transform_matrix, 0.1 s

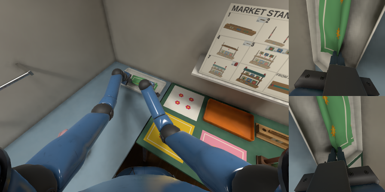R 707 -57 32, 54 -25 -80, 67 -44 59, 9. L 812 124 31, 54 -26 -80, -67 44 -59, 4. Base. Head 0 52. Camera 106 0 711, 62 0 -78, 0 -100 0
right matrix: 0.504 0.672 0.542 0.707 0.860 -0.444 -0.250 -0.057 0.073 0.593 -0.802 0.032; gripper: 0.009
left matrix: -0.508 -0.671 0.540 0.812 -0.858 0.445 -0.255 0.124 -0.069 -0.593 -0.802 0.031; gripper: 0.004
base: 0.000 0.000 0.000
head: 0.001 0.901

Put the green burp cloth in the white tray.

right matrix: 0.498 0.682 0.536 0.706 0.865 -0.440 -0.243 -0.057 0.070 0.585 -0.808 0.029; gripper: 0.000
left matrix: -0.509 -0.675 0.534 0.811 -0.858 0.449 -0.250 0.124 -0.071 -0.586 -0.807 0.029; gripper: 0.000
head: 0.001 0.904
